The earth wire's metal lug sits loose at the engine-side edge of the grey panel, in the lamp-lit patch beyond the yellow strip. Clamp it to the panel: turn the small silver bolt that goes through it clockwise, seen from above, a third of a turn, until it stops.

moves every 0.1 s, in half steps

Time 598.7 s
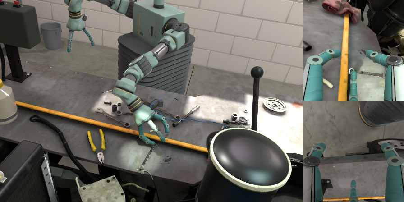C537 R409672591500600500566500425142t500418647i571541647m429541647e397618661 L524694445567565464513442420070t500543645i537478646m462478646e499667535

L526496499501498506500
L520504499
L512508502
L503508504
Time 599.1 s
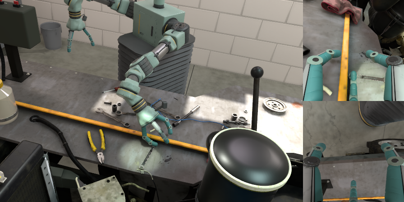C537 R409672591500600500566500425142t500418647i571541647m429541647e397618661 L527695444565567465515443420070t500543645i537478646m463479646e500667534

L497504504
L492500503
L494498503
L494498503
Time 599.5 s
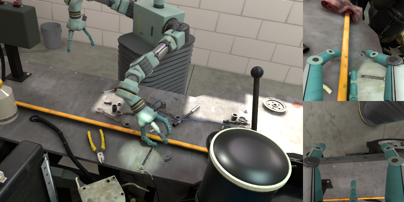C537 R409672591500600500566500425142t500418647i571541647m429541647e397618661 L526696444565567465515443420068t500543645i537478646m465480645e500667534

L496498503m497497500
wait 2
Lm496497501
Lm496496501
Lm495496501
hold
Lm495496501
hold
Lm494496501
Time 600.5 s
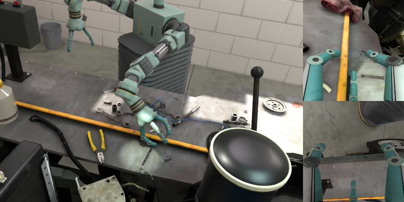C537 R409672591500600500566500425142t500418647i571541647m429541647e397618660 L526696444565567465516443420069t500543645i537478646m464479645e500667534

L503494504m494495501
L503492504
L503490504
L501488504
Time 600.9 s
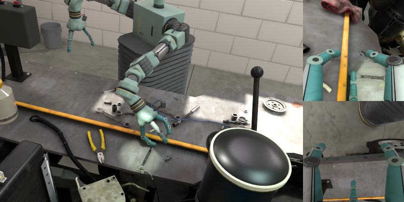C537 R409672591500600500566500425142t500418647i571541647m429541647e397618660 L526695444565567465516443419071t500543645i537478646m461477646e500666534

L499484504500500498500
L491484507499498494500
L480486513499498492500m501501500
L470492518501496490500m503503499
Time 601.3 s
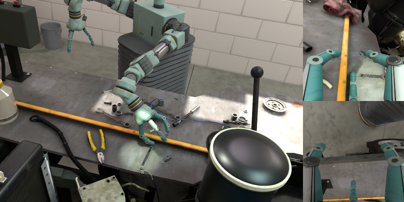C537 R409672591500600500566500425142t500418647i571541647m429541647e397618661 L524693445568565465515442420073t500543645i537478646m459475646e500665533

L466500521501496492500m504503499
L472506518501494492500
L484512514
L493514509m501501500
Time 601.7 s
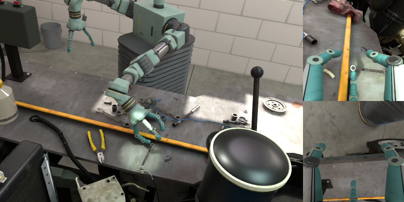C537 R409672591500600500566500425142t500418647i571541647m429541647e397618661 L519694447571562467514442420071t500543645i537478646m462478645e500663533

L501512508
L503508506
L505502505
hold
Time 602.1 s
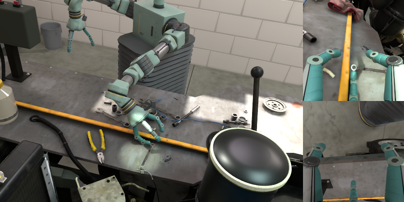C537 R409672591500600500566500425142t500418647i571541647m429541647e397618661 L519696447571562468514442420070t500543645i537478646m463479645e501664533

hold
hold
L506498503
L510498503
L518498500498502500500
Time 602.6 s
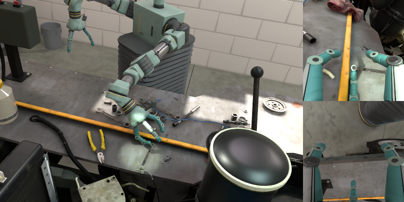C537 R409672591500600500566500425142t500418647i571541647m429541647e397618661 L520696447571562468514442420070t500543645i537478646m463479645e501664533

L522498497m499499501
L522498497496504501500
L522498497
L520498497498504498500
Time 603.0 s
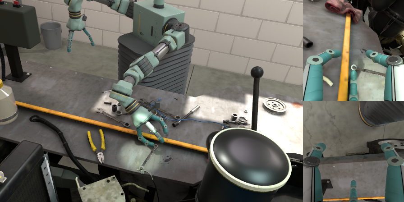C537 R409672591500600500566500425142t500418647i571541647m429541647e397618661 L523696446570562466513441420069t500543645i537478646m463479646e500667534

L520498497
L520498495497504494500
L522498495497502492500
L524498495497502490500
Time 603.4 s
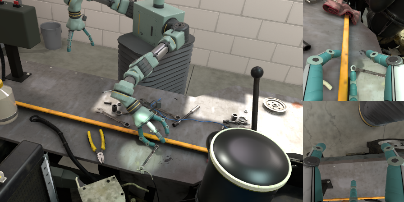C537 R409672592500600500566500425142t500418647i571541647m429541647e397618661 L524696445570561463510440421071t500543645i537478646m462477645e499668534

R502498500 L526500495
Lm501502501
L526502495m502503501
Lm503504501
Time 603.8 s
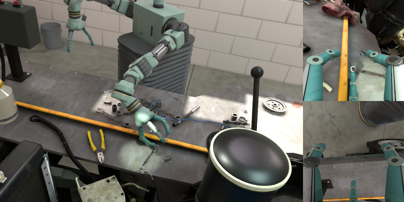C537 R409672592500600500566500425142t500418647i571541647m429541647e397618661 L525695445570560462509440421073t500543645i537478646m460475645e499669535

R506498497 Lm504505501
Lm505506501
R504498499 L520504497m505507501
R504496499 Lm506507501
Lm507508501
L524502495497496490500m507508501
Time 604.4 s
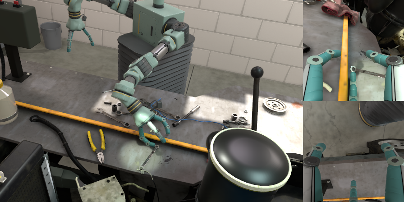C537 R409672592500600500566500425142t500418647i571541647m429541647e397618660 L525696445570561462509440420073t500543645i537478646m460476645e499669535

L527502492496496488500m507509501
L531500492494496487500m508509501
L535500489494496485500m508510501
L539500489494496485500m509511501
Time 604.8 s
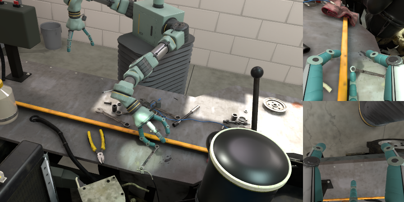C537 R409672592500600500566500425142t500418647i571541647m429541647e397618661 L525695444571559462508440421073t500543645i537478646m460475645e500669534

L541500487494496485500m509513500
L543502486494496485500m510514500
L543502488m511516500
hold
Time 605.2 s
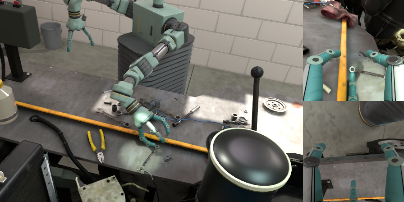C537 R408672592500600500566500425142t500418647i571541647m429541647e398618660 L525695444572557461505439421074t500543645i537478646m459472645e500669534

L543504490m512518500
L543504490m513520500
Lm514521499
Lm515522499
Lm515523498
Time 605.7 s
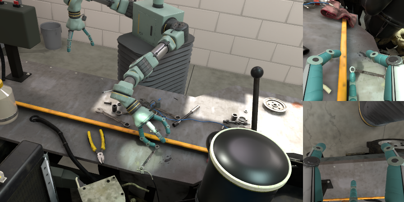C537 R409672592500600500566500425142t500418647i571541647m429541647e398618660 L525695444572558461506440421074t500543645i537478646m459473645e500669534

L547502488492494485500m516524498
L573500476489494475500m517525498
L606496462483492464500m517526498
L637496450480492454500m519526497
L662500442477490451500m523530497
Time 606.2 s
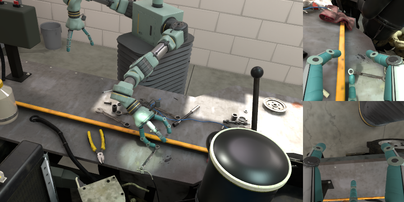C537 R407672593501600499566499425142t500418647i571541647m429541647e398618661 L526692442574553458500437422081t500543645i537478646m452466643e502670533

L502510500503500506500t500502501i502499501m528534500
L488518512m532541501
L482514517t500502501m532538500
R505498495
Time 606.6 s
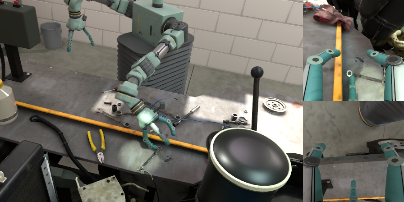C537 R409672592500600500566500425142t500418647i571541647m429541647e398618659 L529693440571556457500439421083t500545646i539478646m450467643e503669532

R502498498 L486510518497490496500m529538499
L503504495500500502500m529539499
L509500491
R501496506 L524486487
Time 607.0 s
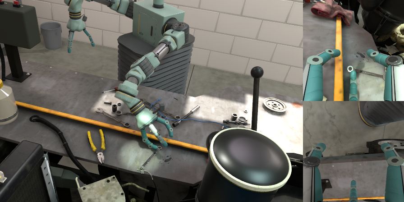C537 R410672590500600500567500426142t500418647i571541647m429541647e398618659 L527695440566562458502443418075t500545646i539478646m461476648e502668533

R497496510 L523486493t500499500i499501500m510515498
R497498506 L514490496t500495499i494504499m510510496
L508494499t500494499i492504499m510508496
L501496504
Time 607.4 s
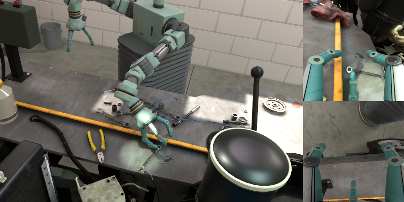C537 R409672591500600500566500425142t500418647i571541647m429541647e397618661 L526694440568560457500441419070t500541646i535480646m461474647e501668533

R504498501 L497496508m509509498
L496492513t500504500i505497500m501504499
L496492513t500504500m500504499
Lt500503500
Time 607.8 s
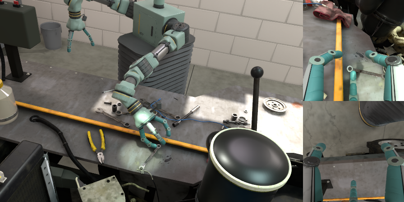C537 R409672591500600500566500425142t500418647i571541647m429541647e397618661 L525694441570558457500440420067t500541645i534480646m463477646e500669535

L497496506i502499500
hold
Lm500499500
R502498500 L504496503
